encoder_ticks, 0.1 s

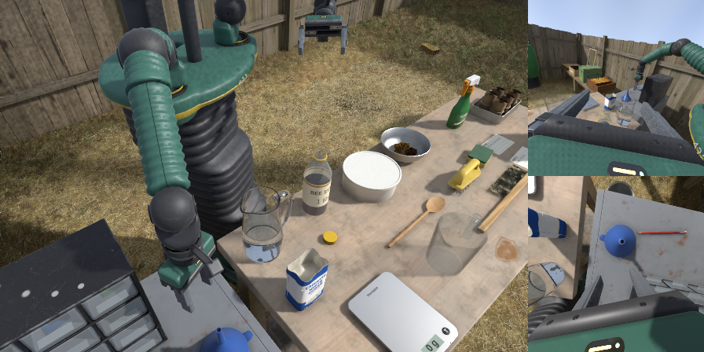R joints 50 61 3 62 -3 57 -46, 439 -625 175, 0 0 -100, -2 -100 0, 58. L joints 22 21 0 131 -99 -82 25, 439 73 426, 30 -93 -20, -95 -29 -6, 110. Torso joints 857. Base. Camera 740 -891 851, -34 65 -68, 90 44 -2
2622,2744,2087,2748,2011,2701,1528,58,2302,2285,2049,3538,919,1115,2330,110,857,0,0,2048

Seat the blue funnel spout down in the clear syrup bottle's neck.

2621,2745,2086,2747,2013,2695,1535,58,2302,2287,2049,3535,917,1113,2331,110,857,0,0,2048
